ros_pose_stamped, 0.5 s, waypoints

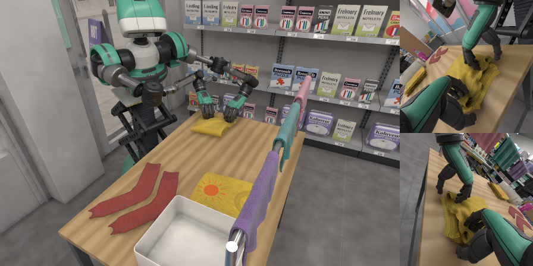R 388 184 22, 5 -1 -100, 95 -32 5, 50, tips 16 15 124, 21 79 125, 4 80 125, -13 79 122, -27 80 110. L 502 249 20, -1 -4 -100, 9 99 -4, 46, tips 15 -16 124, 21 -77 125, 4 -78 125, -12 -77 122, -28 -79 109. Base. Camera 1228 -638 666, -62 56 -55, 68 74 -2
right_pose: {position: {x: 0.3884, y: 0.1838, z: 0.0220}, orientation: {x: 0.811, y: 0.585, z: 0.017, w: 0.019}}
right_gripper: {position: 0.0498}
right_thumb: {thumb_x: 0.0155, thumb_y: 0.0147, thumb_z: 0.1242}
right_index: {index_x: 0.0211, index_y: 0.0795, index_z: 0.1253}
right_middle: {middle_x: 0.0039, middle_y: 0.0796, middle_z: 0.1253}
right_ring: {ring_x: -0.0126, ring_y: 0.0787, ring_z: 0.1218}
right_little: {little_x: -0.0274, little_y: 0.0801, little_z: 0.1095}
left_pose: {position: {x: 0.5020, y: 0.2493, z: 0.0202}, orientation: {x: -0.046, y: -0.999, z: 0.022, w: 0.004}}
left_gripper: {position: 0.0465}
left_thumb: {thumb_x: 0.0149, thumb_y: -0.0162, thumb_z: 0.1240}
left_index: {index_x: 0.0209, index_y: -0.0775, index_z: 0.1250}
left_middle: {middle_x: 0.0041, middle_y: -0.0778, middle_z: 0.1249}
left_ring: {ring_x: -0.0124, ring_y: -0.0772, ring_z: 0.1215}
left_little: {little_x: -0.0279, little_y: -0.0793, little_z: 0.1093}
base: {forward: 0.0000, left: 0.0000, turn_left: 0.000}

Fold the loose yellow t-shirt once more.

right_pose: {position: {x: 0.3952, y: 0.1810, z: 0.0196}, orientation: {x: 0.811, y: 0.585, z: 0.013, w: 0.014}}
right_gripper: {position: 0.0407}
right_thumb: {thumb_x: 0.0151, thumb_y: 0.0213, thumb_z: 0.1243}
right_index: {index_x: 0.0211, index_y: 0.0721, index_z: 0.1253}
right_middle: {middle_x: 0.0039, middle_y: 0.0730, middle_z: 0.1256}
right_ring: {ring_x: -0.0126, ring_y: 0.0709, ring_z: 0.1218}
right_little: {little_x: -0.0275, little_y: 0.0751, little_z: 0.1095}
left_pose: {position: {x: 0.5012, y: 0.2437, z: 0.0179}, orientation: {x: -0.046, y: -0.999, z: 0.017, w: 0.006}}
left_gripper: {position: 0.0382}
left_thumb: {thumb_x: 0.0150, thumb_y: -0.0221, thumb_z: 0.1243}
left_index: {index_x: 0.0209, index_y: -0.0713, index_z: 0.1251}
left_middle: {middle_x: 0.0041, middle_y: -0.0714, middle_z: 0.1256}
left_ring: {ring_x: -0.0123, ring_y: -0.0692, ring_z: 0.1215}
left_little: {little_x: -0.0280, little_y: -0.0714, little_z: 0.1093}
base: {forward: 0.0000, left: -0.0002, turn_left: 0.000}
